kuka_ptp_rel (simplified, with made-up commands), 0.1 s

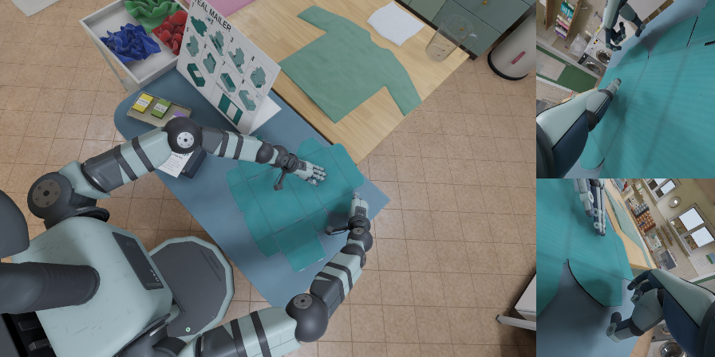R joints 94 23 35 48 -6 -17 -65, 721 -210 876, 24 4 -97, 78 59 22, 29, tips 13 11 91, 13 68 91, 5 37 62, -8 34 56. L joints 97 -1 43 54 18 -8 -51, 656 -16 860, 3 -1 -100, -81 58 -3, 22, tips 47 -87 63, 22 -118 85, 4 -126 89, -14 -119 85. Torso joints 745. Base. Camera 310 -179 1814, 25 23 -94, 79 -61 6

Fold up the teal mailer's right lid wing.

R: PTP_REL {A1 -0.41, A2 -0.12, A3 0.04, A4 -0.44, A5 -0.16, A6 -0.08, A7 0.01}
R: GRIP(29.3)
L: PTP_REL {A1 -0.54, A2 0.09, A3 -0.23, A4 0.17, A5 -0.41, A6 0.54, A7 -0.05}
L: GRIP(22.4)
